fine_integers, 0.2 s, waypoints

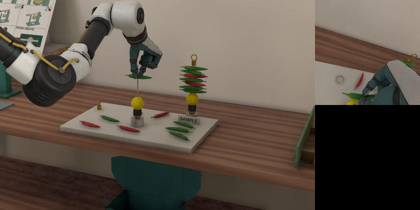R 539 -439 1000, 7 21 -97, 95 -31 0, 0, tips 16 36 124, 16 57 125, 6 45 63, -10 43 56, -22 42 51. Base. Camera -836 -1057 1380, 88 36 -30, 38 -92 2
53924,-43863,99969,-24287,-17562,-2780,0,1554,3626,12406,1593,5710,12528,623,4513,6262,-1047,4309,5588,-2209,4175,5103,0,0,0

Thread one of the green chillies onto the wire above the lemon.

53919,-43810,97134,-24301,-17560,-2787,4,1636,4610,12058,1798,4715,12118,614,4519,6312,-1021,4253,5598,-2154,4132,5108,-3,4,1
